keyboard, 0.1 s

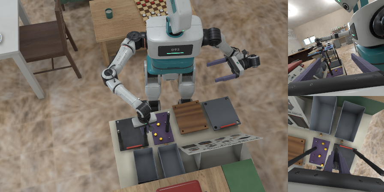R -42 1627 746, 0 100 0, -95 0 -30, 17. L 364 1486 1059, -97 7 -23, -22 19 96, 128. Base. Camera 1819, -3 85 52, 100 3 0

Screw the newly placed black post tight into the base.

R> e12 x17
